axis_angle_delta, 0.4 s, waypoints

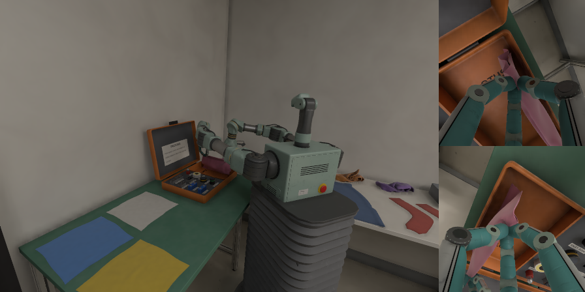R 585 96 143, 11 9 -99, -64 77 0, 1, tips 0 -13 143, 4 -2 147, -5 -5 146. L 729 217 128, 26 -15 -95, 61 -74 29, 2, tips 0 17 144, 6 2 146, -4 2 146. Base. Camera -626 653 622, 89 -36 -28, -36 -93 4

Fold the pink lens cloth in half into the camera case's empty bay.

right position: -1.6 1.8 -2.2; rotation: 0.39 0.53 0.75 0.3; gripper: 2.2; thumb: 0.0 1.1 -0.6; index: -2.8 -1.1 -2.3; middle: 2.9 -0.9 -2.2
left position: -1.6 1.8 -2.2; rotation: -0.80 -0.59 -0.03 0.3; gripper: 2.1; thumb: 0.0 -1.5 -0.8; index: -2.9 1.1 -2.2; middle: 2.7 1.1 -2.2
base: 0.0 0.0 0.0
